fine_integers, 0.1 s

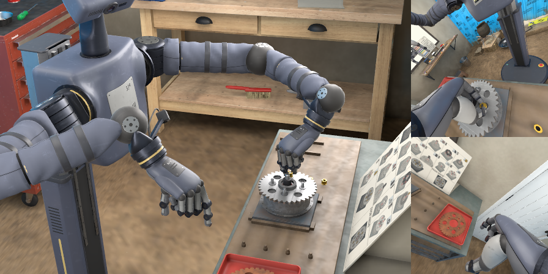R 460 -323 1102, 0 0 -100, 100 0 0, 56, tips 15 -1 125, 15 95 126, 6 44 74, -10 40 65, -22 39 59. L 542 119 971, 0 0 -100, 63 77 0, 2, tips 15 -35 125, 16 -58 126, 7 -45 63, -10 -42 56, -22 -42 51. Base. Camera 939 -1207 1826, -38 79 -48, 91 42 -4
45983,-32345,110248,22204,22177,43,5588,1518,-136,12459,1469,9518,12559,634,4387,7383,-992,3984,6545,-2172,3868,5909,54229,11874,97078,-10534,-29565,-33,177,1539,-3465,12458,1622,-5776,12580,678,-4508,6281,-1011,-4233,5593,-2196,-4184,5056,0,0,0

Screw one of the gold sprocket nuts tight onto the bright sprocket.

45956,-32332,110205,22206,22180,43,5623,1514,-135,12457,1477,9556,12559,636,4360,7313,-994,3986,6560,-2121,3835,5861,54234,11904,97260,-7749,-30410,-28,268,1538,-3314,12459,1613,-5937,12582,675,-4512,6276,-1023,-4253,5580,-2156,-4186,5042,1,-13,1
